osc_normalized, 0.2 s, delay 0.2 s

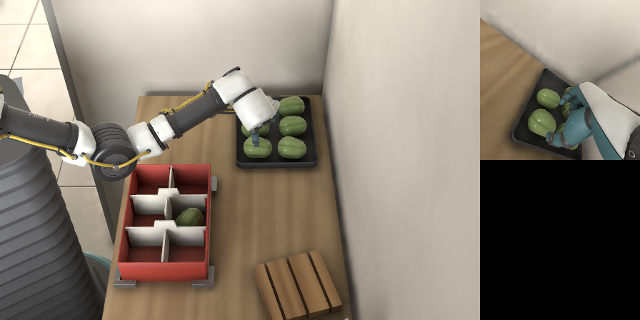R 631 -220 95, 12 4 -99, 60 79 11, 40, tips 15 9 125, 15 84 125, 6 43 74, -10 40 66, -21 39 59. Base. Camera 62 -1088 1140, 34 57 -74, 86 -52 0

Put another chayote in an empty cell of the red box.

[-0.003, -0.001, -0.101, 0.000, -0.001, -0.014, 0.18, 0.000, 0.000, 0.000, 0.000, 0.000, 0.000, 0.000, 0.000, 0.000, 0.000, 0.000, 0.000, 0.000, 0.000, 0.000, 0.000, 0.000, 0.000]
